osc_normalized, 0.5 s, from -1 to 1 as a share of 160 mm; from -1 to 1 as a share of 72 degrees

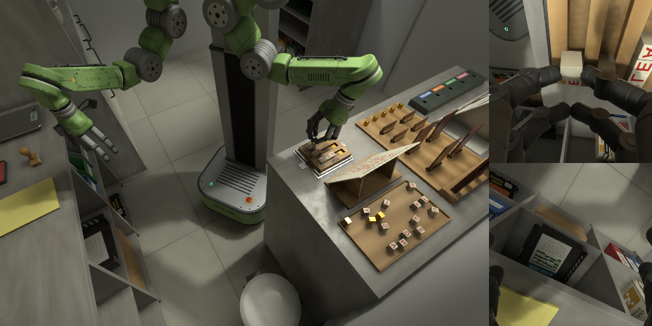R 503 -252 119, 0 0 -100, 0 100 0, 126, tips 18 -74 147, 18 74 147, -18 74 147, -18 -74 147. L 125 390 85, 24 -28 -93, 54 83 -11, 13, tips 18 15 146, 18 -15 146, -18 -7 143, -18 7 143. Base. Camera 750 458 736, -52 -30 -80, -45 89 -4

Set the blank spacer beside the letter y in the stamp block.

[0.000, 0.000, 0.000, 0.000, 0.000, 0.000, -1.00, 0.000, 0.000, 0.000, 0.000, 0.000, 0.000, 0.000, 0.000, 0.000, 0.000, 0.000, 0.000, 0.008, 0.010, -0.079, 0.007, 0.015, -0.006, 1.00, 0.000, -0.013, -0.004, 0.000, 0.024, -0.007, 0.000, 0.019, -0.007, 0.000, -0.020, -0.007, 0.000, 0.000, 0.000]
